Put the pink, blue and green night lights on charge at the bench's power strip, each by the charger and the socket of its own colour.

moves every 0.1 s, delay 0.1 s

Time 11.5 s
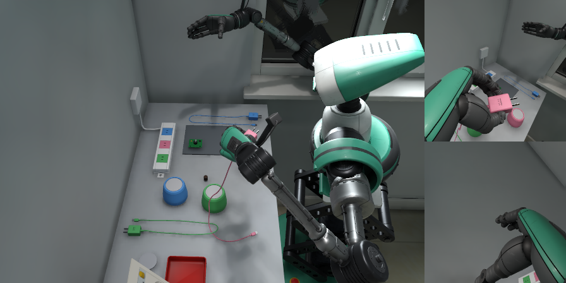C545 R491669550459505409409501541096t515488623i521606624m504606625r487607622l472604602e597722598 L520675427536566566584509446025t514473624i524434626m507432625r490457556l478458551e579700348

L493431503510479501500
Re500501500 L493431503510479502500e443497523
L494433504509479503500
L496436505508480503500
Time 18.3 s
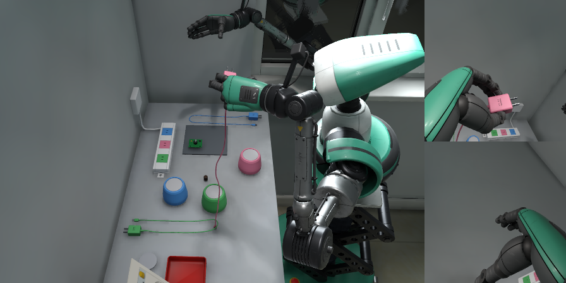C545 R491669550459505409409501541096t515488623i521606624m504606625r487607622l472604602e597723598 L509636431479549585597522511025t514473624i523434626m507432625r490457556l478458551e552695359

L518534502498504499500
L516532502498504499500
L514529501498503499500
L507518501
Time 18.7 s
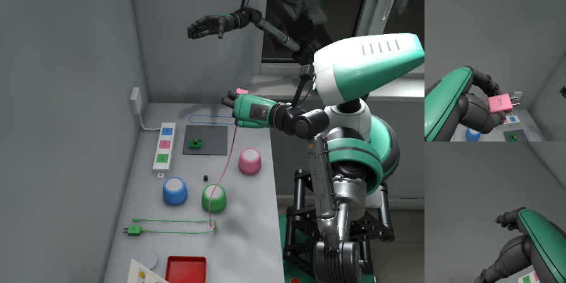C545 R491669550459505409409500541096t515488623i521606624m504606625r487607622l472604602e597723598 L517650432484552584598521506025t514473624i523434626m507432625r490457556l478458551e568701350

L498506500
L487491500t506469488i497521491m499508497
L479481499501499500500t505476492i498518493m499505498
L474474499t505474491i498519493e450497519
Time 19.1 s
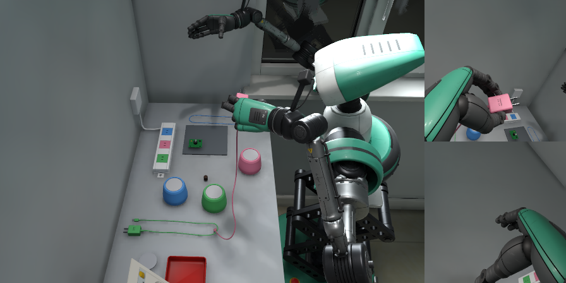C545 R492669550459505409409500541096t515488623i521606624m504606625r487607622l472604602e597723598 L515651432485552584598521505025t514473624i523434625m507432625r490457556l478458551e573701349

L474472499501498500500t505475492i498518494e456491522
L480469500t505472490i497520493m500507498
L486470500501499501500t506469488i496521492m500509497
L497469501t506466487i496523491m499510497
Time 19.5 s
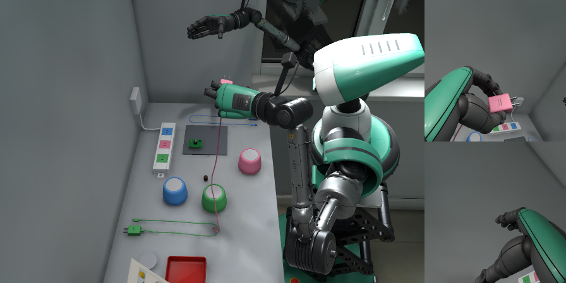C545 R491669550459505409409501541096t515488623i521606624m504606625r487607622l472604602e597723598 L505639432483551584598520507025t514473624i524434626m507432625r490457556l478458551e554698357

L507470501501501500500
L516471501501501500500t506466486
L520475501
L520481501500501501500
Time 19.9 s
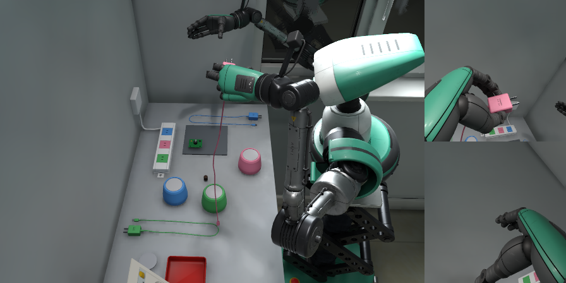C545 R491669550459505409409501541096t515488623i521606624m504606625r487607622l472604602e597722598 L508628432484550585598520506025t514473624i522434625m506432625r490457556l478458551e546691364

L515486501
L508493501500501500500t505469489i498522492m500508498
L503497500t504476493i499519494m500505499
Lt504476492
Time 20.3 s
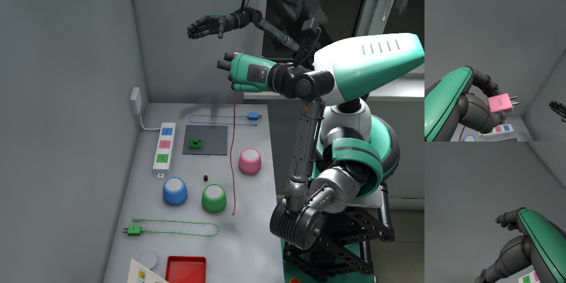C545 R491669550459505409409501541096t515488623i521606624m504606625r487607622l472604602e597723598 L514623432485550585598521505025t514473624i522434626m506432625r490457556l478458551e545686367

Lm500505498
hold
hold
hold
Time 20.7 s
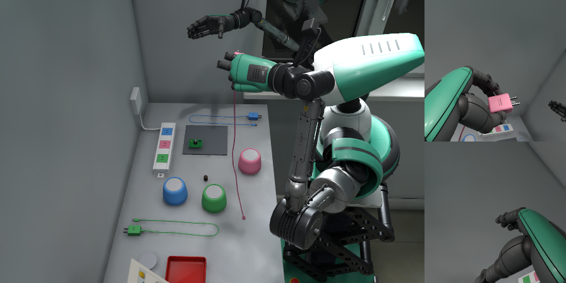C545 R491669550459505409409501541096t515488623i521606624m504606625r487607622l472604602e597723598 L514623432485550585598521505026t514473624i524434626m506431625r490457556l478458551e545686367

hold
hold
hold
hold
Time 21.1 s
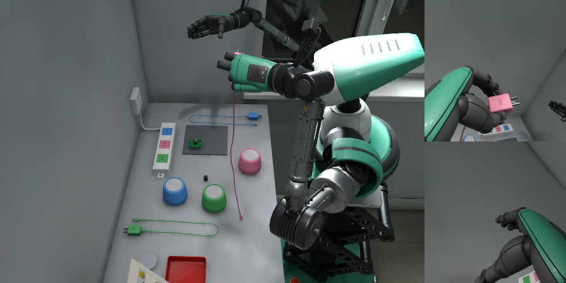C545 R491669550459505409409501541096t515488623i521606624m504606625r487607622l472604602e597723598 L514623432485550585598521505026t514473624i524434626m506431625r490457556l478458551e545686367

hold
hold
hold
hold
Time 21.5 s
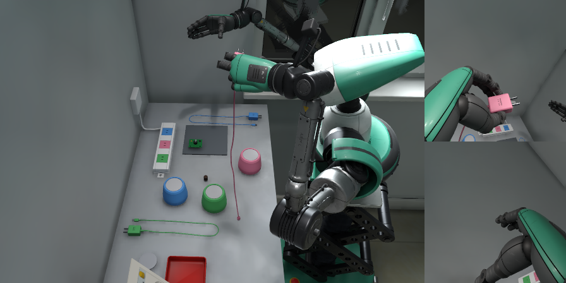C545 R491669550459505409409501541096t515488623i521606624m504606625r487607622l472604602e597723598 L514623432485550585598521505026t514473624i524434626m506431625r490457556l478458551e545686367

hold
hold
hold
hold
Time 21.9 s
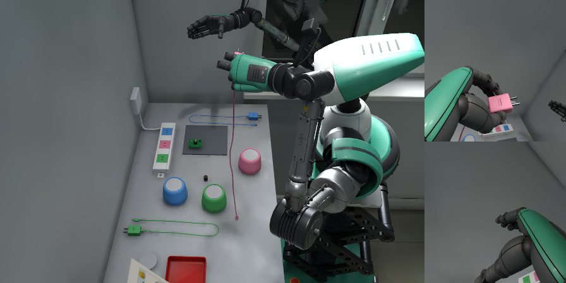C545 R491669550459505409409501541096t515488623i521606624m504606625r487607622l472604602e597723598 L514623432485550585598521505026t514473624i524434626m506431625r490457556l478458551e545686367

hold
Lt505476492i497519493
hold
hold
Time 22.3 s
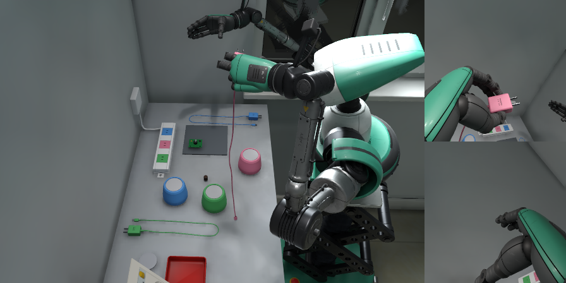C545 R491669550459505409409501541096t515488623i521606624m504606625r487607622l472604602e597723598 L514623432485550585598521505026t514473624i524434626m506432625r490457556l478458551e545686367

hold
hold
hold
hold
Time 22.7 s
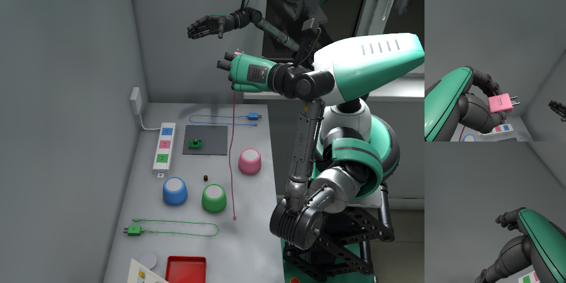C545 R491669550459505409409501541096t515488623i521606624m504606625r487607622l472604602e597723598 L514623432485550585598521505026t515473624i524434626m506432625r490457556l478458551e545686367

hold
hold
hold
hold
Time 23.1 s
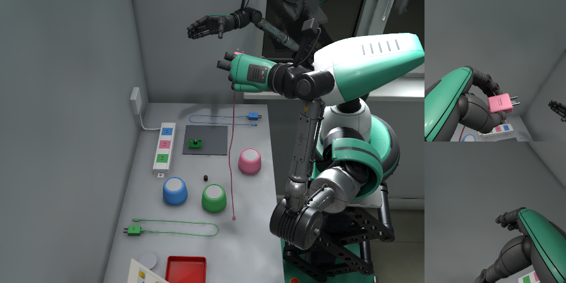C545 R491669550459505409409501541096t515488623i521606624m504606625r487607622l472604602e597723598 L514623432485550585598521505026t515473624i524434626m506432625r490457556l478458551e545686367

hold
hold
L504503508498503503500
L508506518496506507500
L513510530493509512500
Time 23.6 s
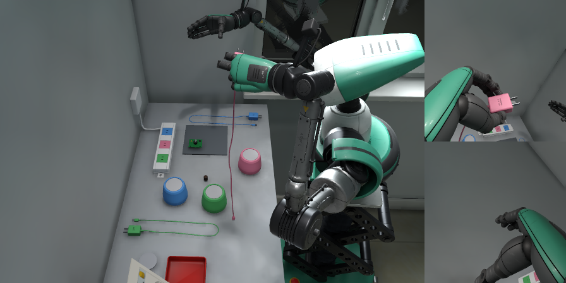C545 R491669550459505409409501541096t515488623i521606624m504606625r487607622l472604602e597723598 L514623433485551585597522504026t515473624i524434626m506432625r490457556l478458551e545686367

L517512537491512515500
L519514541490514516500e493504505
L519515541490515516500t505474491i497520492m500506498
L518516541491516517500
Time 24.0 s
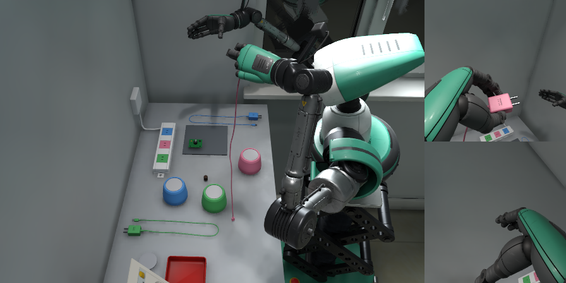C545 R491669550459505409409501541096t515488623i521606624m504606625r487607622l472604602e597723598 L520628447488558581591540485026t515473624i524434626m506432625r490457556l478458551e542688369

L515517540493518517500t505476492i497519493m500505499
L509521538496519519500t506472490i497521492m500507498
L503524535499521522500t506469488i497523491m500508497
L499527533501522525500t506466486i497524490m499510496
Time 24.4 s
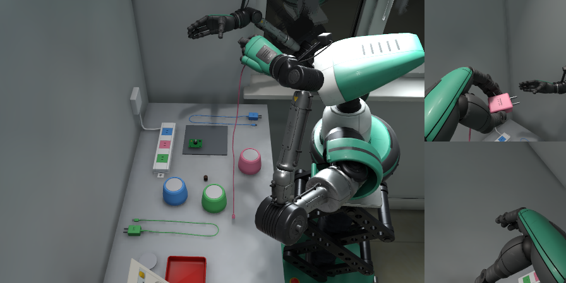C545 R491669550459505409409500541096t515488623i521606624m504606625r487607622l472604602e597722598 L526636463491564576572557460025t515473624i524434625m507432625r490457556l478458551e537692373

L497529532502523525500
L496532533503521525500m499509497
L495535533503517524500e490538515
L494541532502510523500
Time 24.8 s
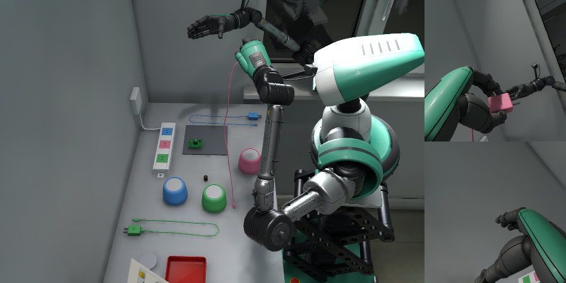C545 R491669550459505409409501541096t515488623i521606624m504606625r487607622l472604602e597722598 L525648477494560580533577445025t515473624i525435625m507432625r490457556l478458551e531707377

L493546530500505522500
L493551530499501521500
L492552530498499520500t504473490i495521492m500506498
L491553530497497519500t504476492i496519493m500504499
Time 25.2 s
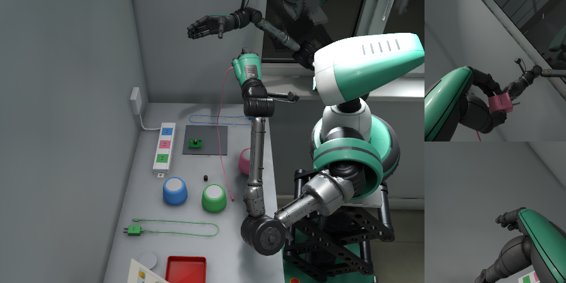C545 R491669550459505409409501541096t515488623i521606624m504606625r487607622l472604602e597722598 L522666490483556581502582443025t515473624i525434625m507432625r490457556l478458551e530721381

L490553530496496519500
L487554528494493517500
L483556526492489515500t504474491i497520493m500505499
L479556524491486514500
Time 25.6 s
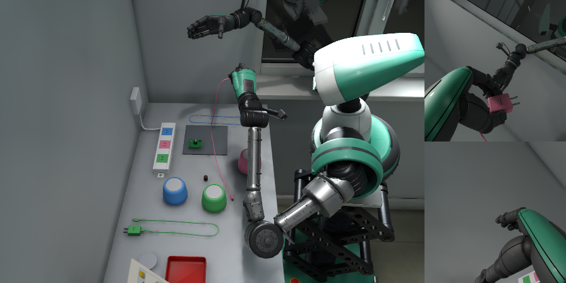C545 R491669550459505409409501541096t515488623i521606624m504606625r487607622l472604602e597722598 L517688502464554576484577438026t515474624i524434625m507432625r490457556l478458551e532731384

L477556523490485513500t505470489i497522492m499507498
L472553521490482510500t505467487i497523491m499509497
L466550519490479509500t506466486i496524490m499510496
L458545516490476507500
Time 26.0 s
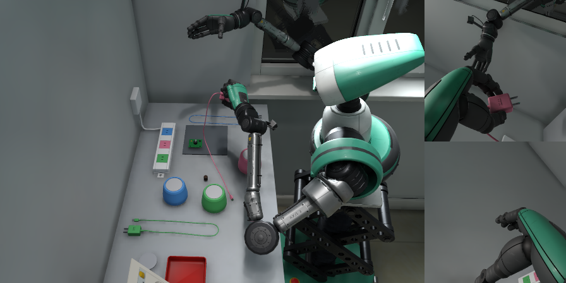C545 R491669550459505409409501541096t515488623i521606624m504606625r487607622l472604602e597722598 L507711511440555559486565425025t515473624i525434625m507432625r490457556l478458551e532741391

L452542513491474506500
L449539510490475504500
L448537508487479503500
L447534504482490500500
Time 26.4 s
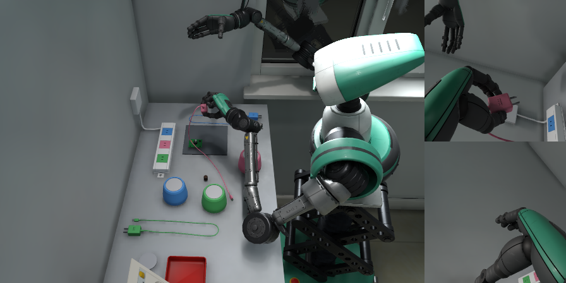C545 R491669550459505409409501541096t515488623i521606624m504606625r487607622l472604602e597722598 L488729516421555528508553416025t516473624i523434625m506433625r490457556l478458551e534751406

L447532500478501498500
L446529496476509495500
L447528495476512493500
L451526495479512493500t504466486m500509497
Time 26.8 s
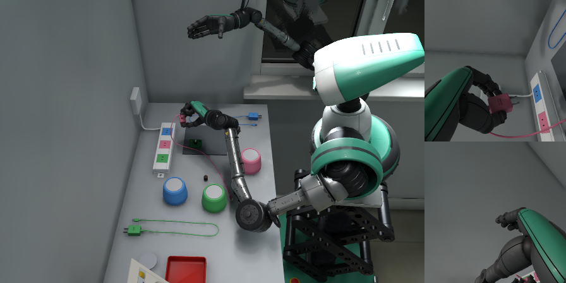C545 R491669550459505409409501541096t515488623i521606624m504606625r487607622l472604602e597722598 L467743516421561508511527404025t516473624i523434625m506433625r490457556l478458551e528743411

L460526496483511494500
L474522497489508496500
L486516498495504497500
L495509498
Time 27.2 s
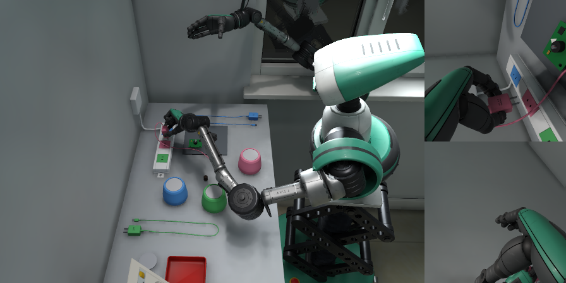C545 R491669550459505409409501541096t515488623i521606624m504606625r487607622l472604602e597722598 L451755514427568503498502400025t515473624i523434625m507432625r490457556l478458551e522733416

L499502499500500500500t504473491i498521493m500505499
Lt503476492i498519493m500504499
L500499500
hold
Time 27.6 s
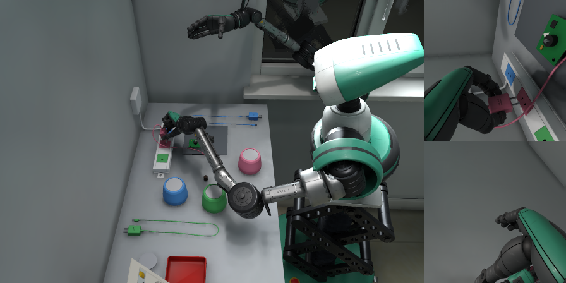C545 R491669550459505409409501541096t515488623i521606624m504606625r487607622l472604602e597722598 L450757514428569503497500400026t515473624i524434625m507432625r490457556l478458551e522733417

hold
hold
hold
hold
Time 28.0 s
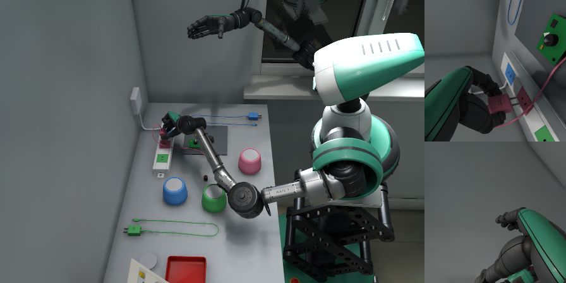C545 R491669550459505409409501541096t515488623i521606624m504606625r487607622l472604602e597722598 L450757514428569503497500400026t514473624i523434625m507431625r490457556l478458551e522733417

hold
hold
hold
hold
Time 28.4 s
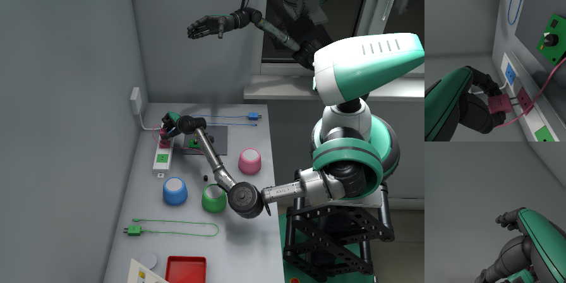C545 R491669550459505409409501541096t515488623i521606624m504606625r487607622l472604602e597722598 L450757514428569503497500400026t514473624i523434625m507431625r490457556l478458551e522733417

Lt505476492
hold
hold
hold
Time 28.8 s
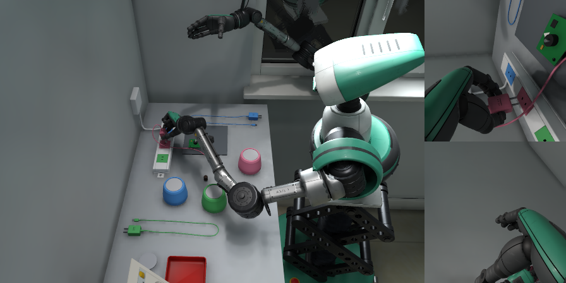C545 R491669550459505409409501541096t515488623i521606624m504606625r487607622l472604602e597722598 L450757514428569503497500400026t514473624i523434625m507432625r490457556l478458551e522733417

hold
hold
hold
hold
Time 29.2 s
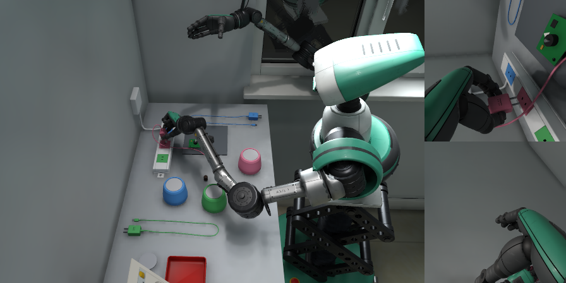C545 R491669550459505409409501541096t515488623i521606624m504606625r487607622l472604602e597722598 L450757514428569503497500400026t515473624i523434625m507432625r490457556l478458551e522733417

hold
hold
hold
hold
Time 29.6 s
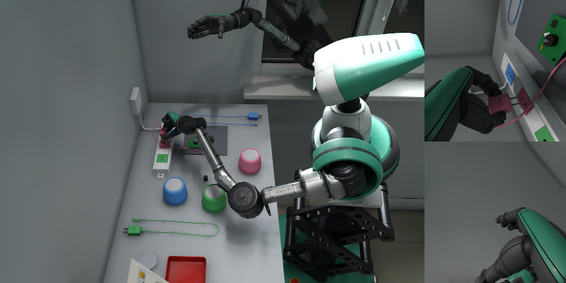C545 R491669550459505409409501541096t515488623i521606624m504606625r487607622l472604602e597722598 L450757514428569503497500400026t515473624i523434625m507432625r490457556l478458551e522733417

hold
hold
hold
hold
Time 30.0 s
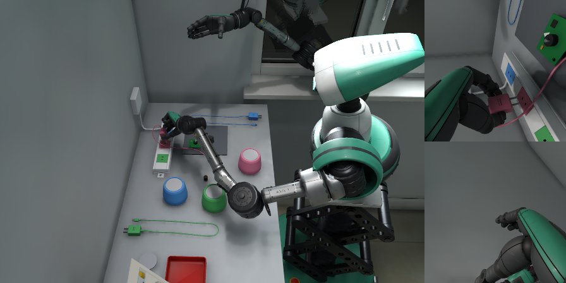C545 R491669550459505409409501541096t515488623i521606624m504606625r487607622l472604602e597722598 L450757514428569503497500400026t515473624i523434625m507432625r490457556l478458551e522733417

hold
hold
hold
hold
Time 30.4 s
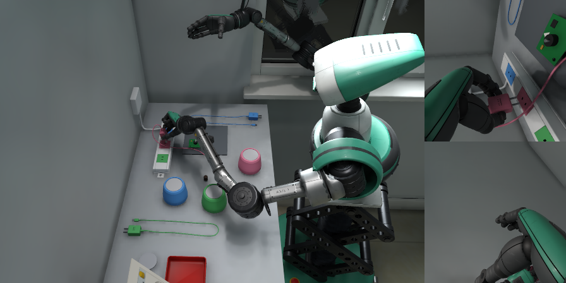C545 R491669550459505409409501541096t515488623i521606624m504606625r487607622l472604602e597722598 L450757514428569503497500400026t515473624i523434625m507432625r490457556l478458551e522733417

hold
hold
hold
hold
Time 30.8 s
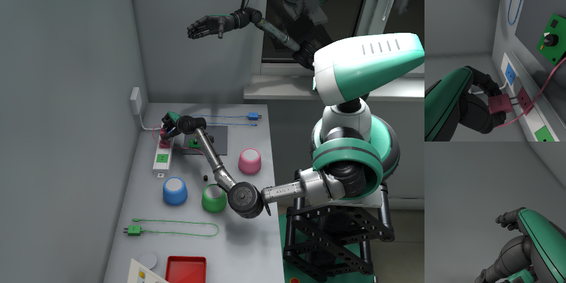C545 R491669550459505409409501541096t515488623i521606624m504606625r487607622l472604602e597722598 L450757514428569503497500400026t515473624i523434625m507432625r490457556l478458551e522733417

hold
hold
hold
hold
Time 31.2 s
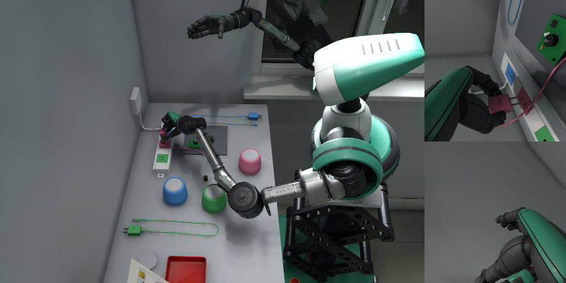C545 R491669550459505409409501541096t515488623i521606624m504606625r487607622l472604602e597722598 L450757514428569503497500400026t515473624i523434625m507432625r490457556l478458551e522733417

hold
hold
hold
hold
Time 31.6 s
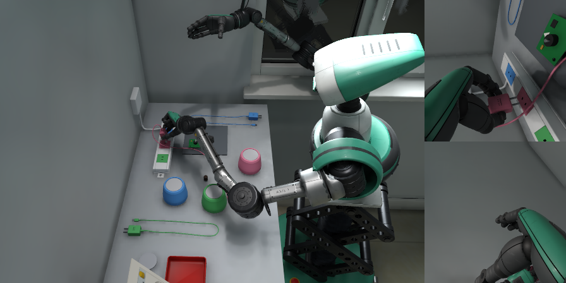C545 R491669550459505409409501541096t515488623i521606624m504606625r487607622l472604602e597722598 L450757514428569503497500400026t515473624i523434625m507432625r490457556l478458551e522733417

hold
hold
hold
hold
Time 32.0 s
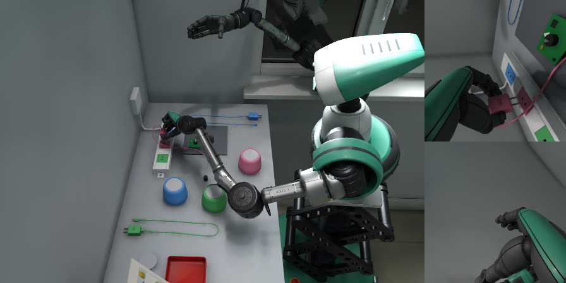C545 R491669550459505409409501541096t515488623i521606624m504606625r487607622l472604602e597722598 L450757514428569503497500400026t515473624i523434625m507432625r490457556l478458551e522733417

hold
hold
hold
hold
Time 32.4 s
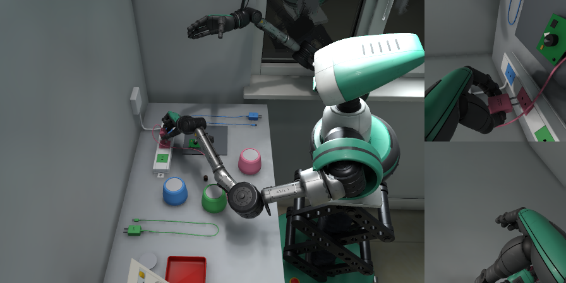C545 R491669550459505409409501541096t515488623i521606624m504606625r487607622l472604602e597722598 L450757514428569503497500400026t515473624i523434625m507432625r490457556l478458551e522733417

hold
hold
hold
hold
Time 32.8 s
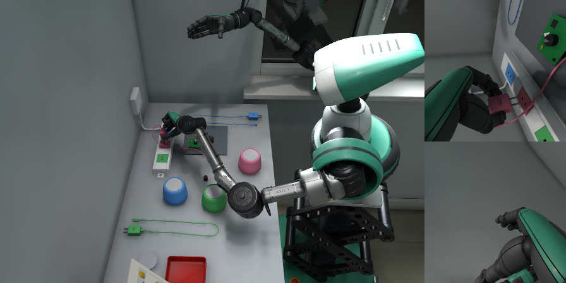C545 R491669550459505409409501541096t515488623i521606624m504606625r487607622l472604602e597722598 L450757514428569503497500400026t515473624i523434625m507432625r490457556l478458551e522733417

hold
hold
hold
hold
